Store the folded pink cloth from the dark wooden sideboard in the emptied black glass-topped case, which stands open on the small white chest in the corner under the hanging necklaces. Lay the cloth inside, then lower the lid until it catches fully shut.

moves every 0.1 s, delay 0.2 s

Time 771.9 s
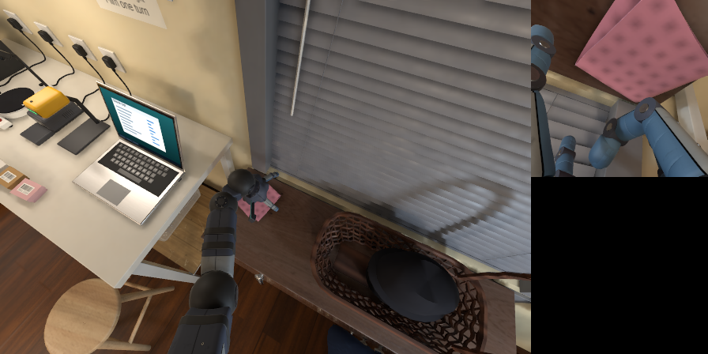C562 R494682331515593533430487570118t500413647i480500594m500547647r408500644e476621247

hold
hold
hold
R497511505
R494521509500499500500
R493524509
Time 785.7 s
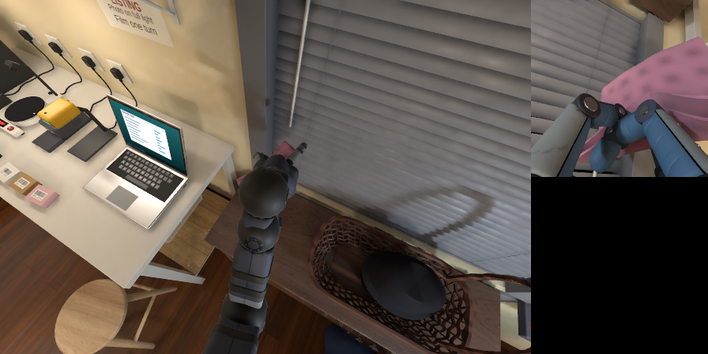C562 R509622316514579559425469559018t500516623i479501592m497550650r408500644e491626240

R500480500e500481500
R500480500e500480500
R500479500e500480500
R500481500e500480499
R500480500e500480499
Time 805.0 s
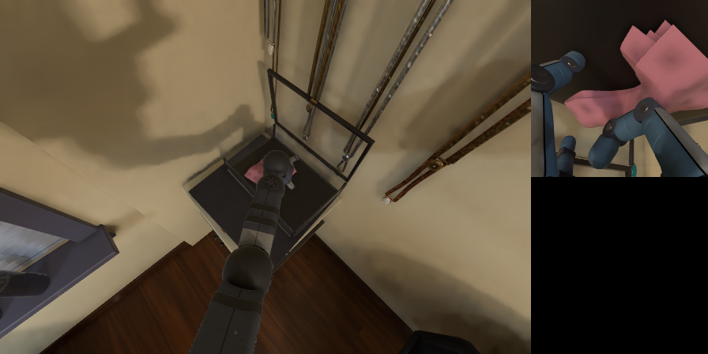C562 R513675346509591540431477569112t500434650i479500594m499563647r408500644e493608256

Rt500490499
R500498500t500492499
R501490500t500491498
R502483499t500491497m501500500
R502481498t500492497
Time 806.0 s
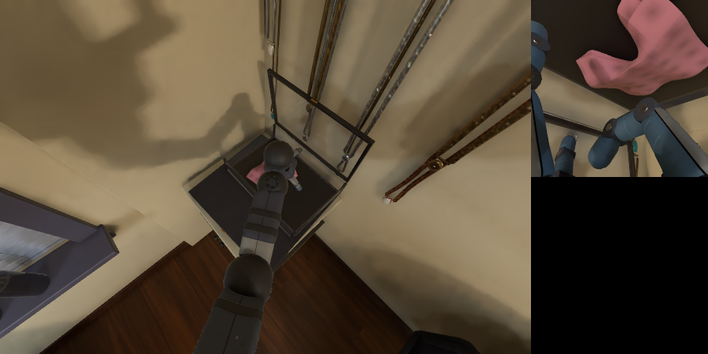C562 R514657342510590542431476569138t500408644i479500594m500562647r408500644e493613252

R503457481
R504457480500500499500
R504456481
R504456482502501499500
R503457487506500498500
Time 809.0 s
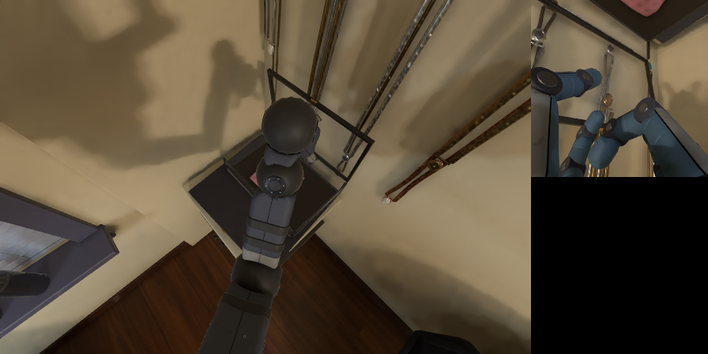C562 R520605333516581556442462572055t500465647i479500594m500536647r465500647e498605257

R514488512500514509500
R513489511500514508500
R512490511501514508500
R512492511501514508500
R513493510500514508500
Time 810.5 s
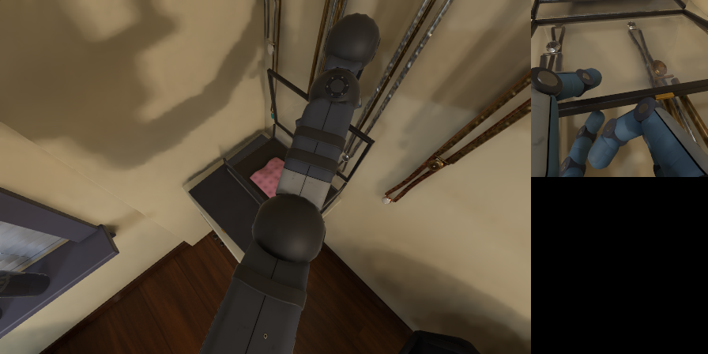C562 R541604351516589542502457590055t500465647i479500594m500536647r465500647e508572266

hold
hold
R490503491501499499500
R479506481503498498500
R474511475503496498500
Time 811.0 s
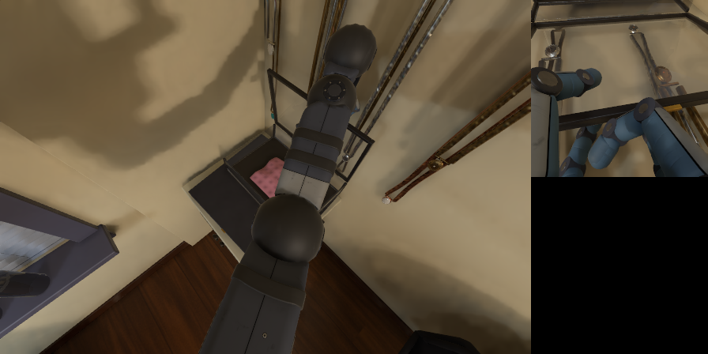C562 R539605350516589543501456590055t500465647i479500594m500536647r465500647e507577266

R473514474503495498500m501499500
R473517474504495498500m501498500
R473520474503495498500
R475522475503495498500
R476523476502494498500m499500500
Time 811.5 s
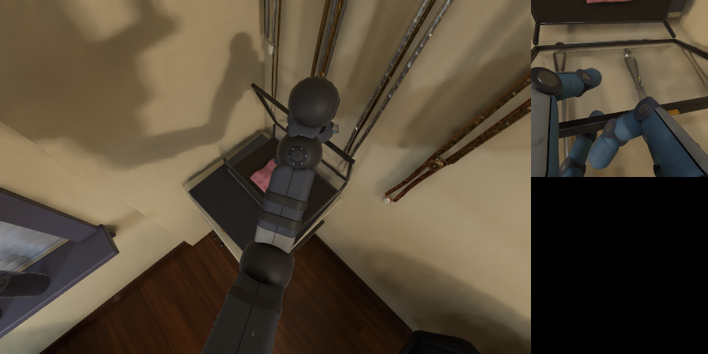C562 R525613336516584551491450586054t500465647i479500594m500535647r465500647e500604257

R477526477501494497500m500501500
R479528480502494497500
R481530481502493497500
R482531481502492496500
R484533483504492495500
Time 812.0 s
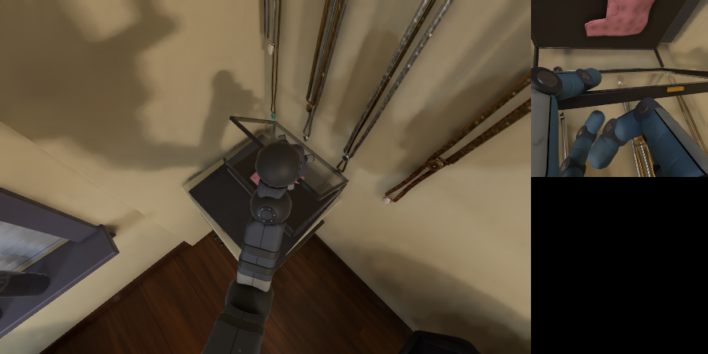C562 R513627324515581557479447582055t500465647i479500594m500535647r465500647e492623243

R485534483506492494500t500501499
R486535484508491492500
R488536486508490491500
R491533489507492492500t500501500
R494528492507494493500
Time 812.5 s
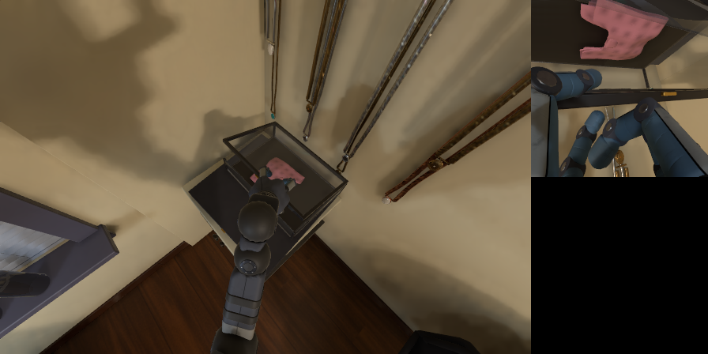C562 R505646316514572568458442570054t500465646i479500594m500536647r465500647e484639219

R496522495505495494500
R498516497502496496500t500500501
R497509498501499500500
R496503498501504505500
R495500499501506508500t500499500
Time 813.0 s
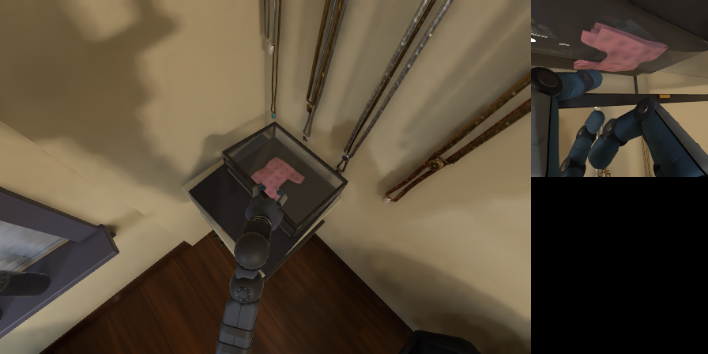C562 R503657313514566574449441562054t500465647i479500594m500535647r465500647e482643207

R496500500502507508500
R498500500502507508500t500500499
R496500500501507509500t500500498
R497500501501507508500t500500498
R497501501502506508500t500501498
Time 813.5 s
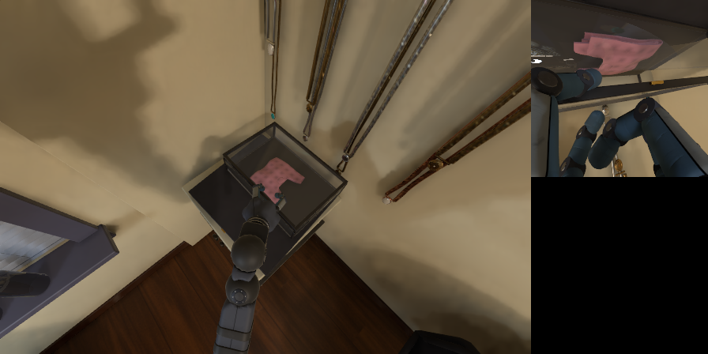C562 R501657313514566574467433566055t500464646i479500594m500535647r465500647e481643206

R497501500502506508500t500502500
R498502499501506508500t500501501
R495503500501507509500t500499502
R496506500502509511500
R496508500502507509500
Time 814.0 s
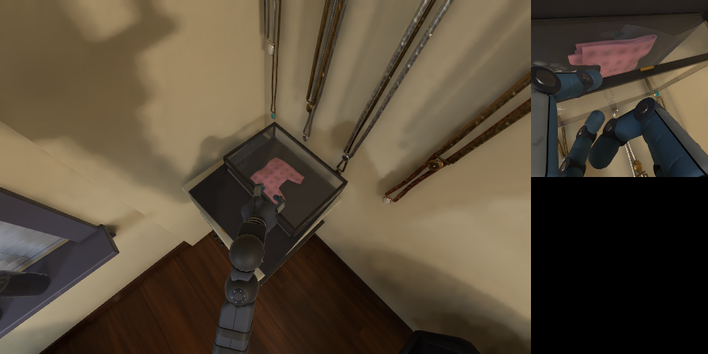C562 R499658313513566574487427567054t500466646i479500594m500535647r465500647e481643206

R498508499501503504500
R500506500
R500506500
R500506500r500497500
Rr499494501
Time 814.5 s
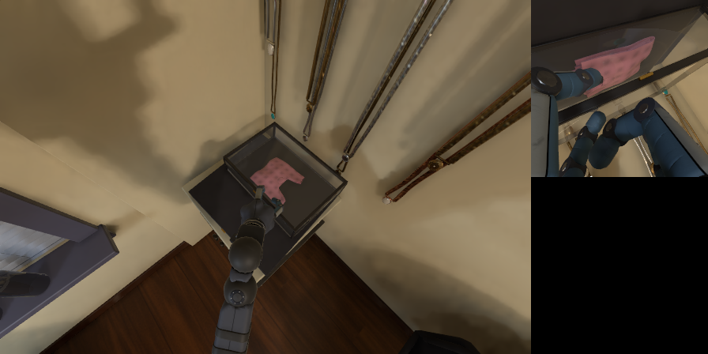C562 R498661313512565575497425566055t500464647i479500594m500535647r465503646e480643204

Rr498489501
Rr497486502
Rt500502500i502500505m500498500r497489502
R498495498501500501500t500499500i536500545m500502500r497497501
R496481496505501501500t500495500i555500551m500505500r492497501
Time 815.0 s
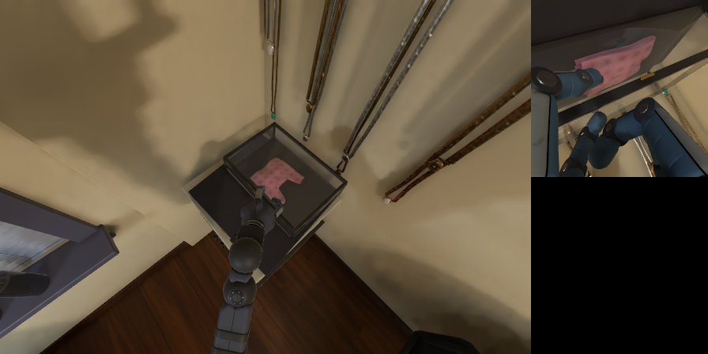C562 R498661313513565575496424565054t500465647i480500595m500535647r466502646e480643204

R493470493509501502500t500491500i560500542m500509500r489500499
R489467491511500502500t500489500i547500517m500511500r489501499
R488468489512500503500t500488500i529500505m500512500r489501500
R487468488512500503500t500488500i519500501m500512500r490501500
R491477491509500502500t500489500i514500500m500512500r489501500
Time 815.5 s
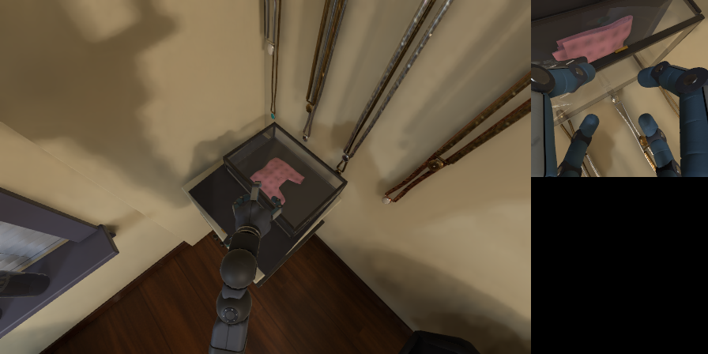C562 R494646309511552585500415553076t500453647i544500647m500546647r453499647e479644197

R495490497t500489500i513500500m500512500r488500500
Rt500489500i513500500m500512500r488500500
R500500501t500488500i512500500m500512500r488500500
Rt500488500i512500500m500512500r488500500
Rt500489500i512500500m500512500r488500500
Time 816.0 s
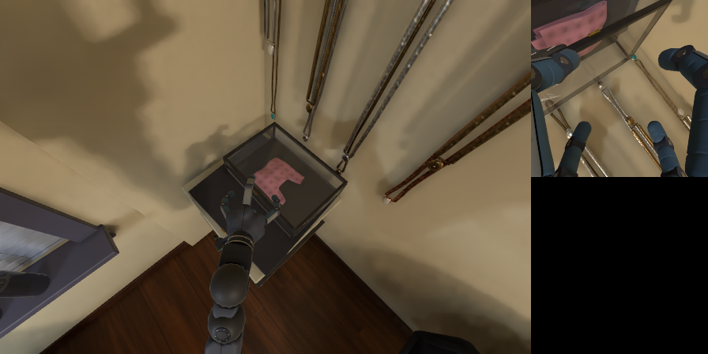C562 R491639307510546588502411546111t500436647i564500647m500563647r436500647e479645194

Rt500489500i512500500m500512500r488500500
Rt500489499i512500499m500512499r488500499
Rt500489499i511500499m500512499r489500499
Rt500493500
Rt500496500r496500500
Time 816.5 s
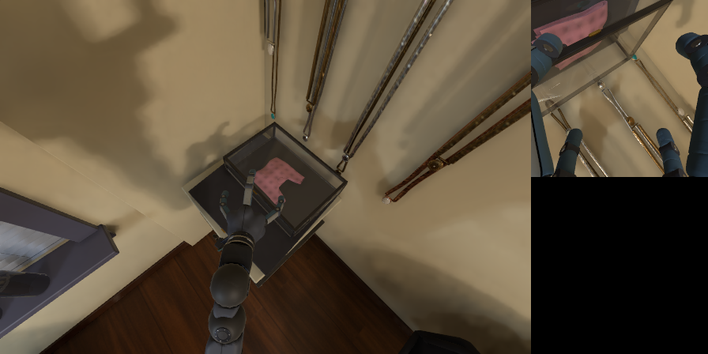C562 R491640307510546588502411546147t500418646i582500647m500582647r418500647e479645194

hold
hold
hold
hold
hold
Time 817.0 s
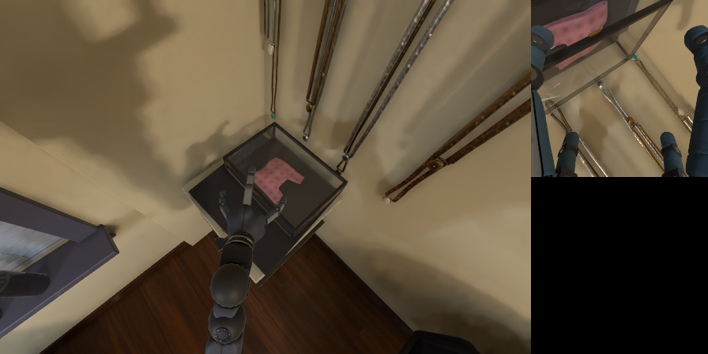C562 R491640307510546588502411546150t500414646i586500646m500586646r414500646e479645194

hold
hold
hold
hold
hold
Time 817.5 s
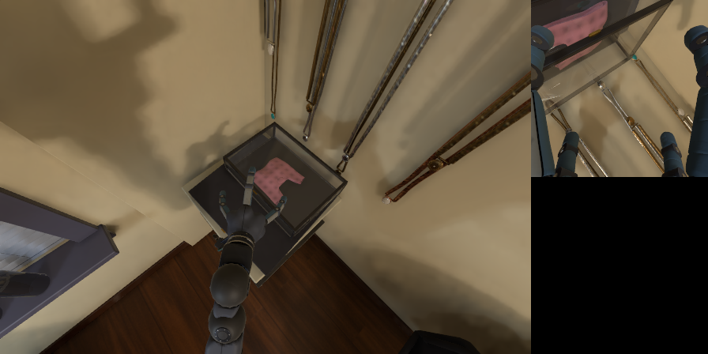C562 R491640307510546588502411546150t500414646i586500646m500586646r414500646e479645194

done
